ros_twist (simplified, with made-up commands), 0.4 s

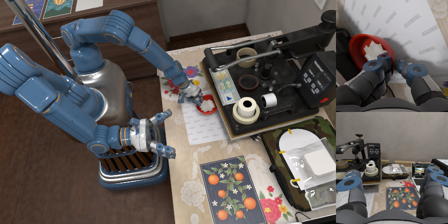R 390 -404 380, 100 -3 -7, -3 -100 1, 115, tips 0 -72 116, 15 70 117, -15 70 117. L 524 -81 56, 42 -25 -87, -75 45 -49, 0, tips 0 13 117, 14 -9 120, -15 -9 120. Camera 456 -760 1053, -7 54 -84, 98 -10 -15

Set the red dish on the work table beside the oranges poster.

right_twist: {linear: {x: 0.000, y: 0.000, z: 0.000}, angular: {x: 0.00, y: 0.00, z: 0.00}}
right_gripper: {position: 0.115}
right_thumb: {thumb_x: 0.000, thumb_y: 0.000, thumb_z: 0.000}
right_index: {index_x: 0.000, index_y: 0.000, index_z: 0.000}
right_middle: {middle_x: 0.000, middle_y: 0.000, middle_z: 0.000}
left_twist: {linear: {x: -0.013, y: -0.029, z: 0.004}, angular: {x: 0.00, y: 0.00, z: -0.04}}
left_gripper: {position: 0.000}
left_thumb: {thumb_x: 0.000, thumb_y: 0.000, thumb_z: 0.000}
left_index: {index_x: 0.000, index_y: 0.000, index_z: 0.000}
left_middle: {middle_x: 0.000, middle_y: 0.000, middle_z: 0.000}
